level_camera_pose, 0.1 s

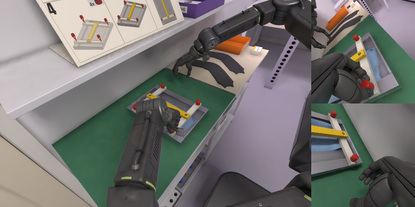R 108 438 654, 0 100 0, -99 0 15, 36, tips 13 15 105, 18 64 106, 3 64 106, -11 64 102, -23 66 92. L 37 467 353, 0 100 0, -51 0 -86, 12, tips 13 -27 104, 19 -51 105, 4 -51 106, -11 -44 102, -23 -46 91. Base. Camera 522, -4 69 72, 100 6 0
R527610413500600500401500515036t500500500i500500500m500500500r500500500l500500500 L509617338500600500449500414012t500500500i500500500m500500500r500500500l500500500 B500500500

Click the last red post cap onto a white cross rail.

Rt500499500m500501500r500499500 L509619338500600500449500414000t502479492i499512495m500509496
